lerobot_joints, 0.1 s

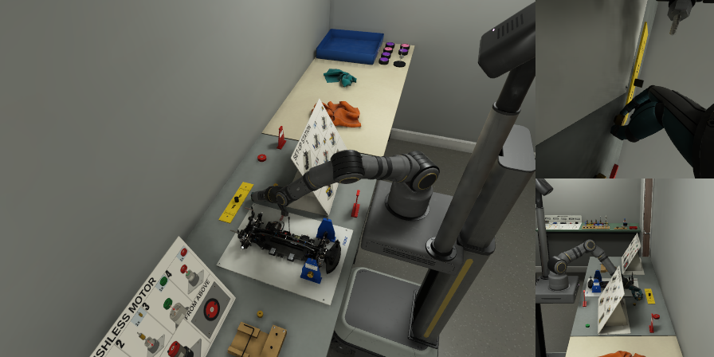R joints -41 65 -32 92 -122 21 111, 622 34 10, 33 -70 -64, 91 42 0, 11, tips 12 23 104, 13 56 105, 6 37 62. Torso joints 583. Base. Camera 133 944 1066, 32 -66 -68, -92 -39 -6
{"j1.pos": -40.9, "j2.pos": 64.8, "j3.pos": -31.9, "j4.pos": 92.0, "j5.pos": -121.5, "j6.pos": 21.0, "j7.pos": 110.7, "grip.pos": 14, "thumb_x.pos": 12.5, "thumb_y.pos": 22.9, "thumb_z.pos": 104.4, "index_x.pos": 12.6, "index_y.pos": 56.3, "index_z.pos": 105.0, "middle_x.pos": 5.5, "middle_y.pos": 36.8, "middle_z.pos": 62.1, "t1.pos": 583.4, "forward.pos": 0.0, "left.pos": 0.0, "turn_left.pos": 0.0}

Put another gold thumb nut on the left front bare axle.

{"j1.pos": -41.0, "j2.pos": 64.8, "j3.pos": -31.9, "j4.pos": 92.0, "j5.pos": -121.5, "j6.pos": 21.0, "j7.pos": 110.7, "grip.pos": 6, "thumb_x.pos": 12.5, "thumb_y.pos": 27.5, "thumb_z.pos": 104.4, "index_x.pos": 12.7, "index_y.pos": 51.8, "index_z.pos": 105.0, "middle_x.pos": 5.5, "middle_y.pos": 36.4, "middle_z.pos": 62.0, "t1.pos": 583.5, "forward.pos": 0.0, "left.pos": 0.0, "turn_left.pos": 0.0}
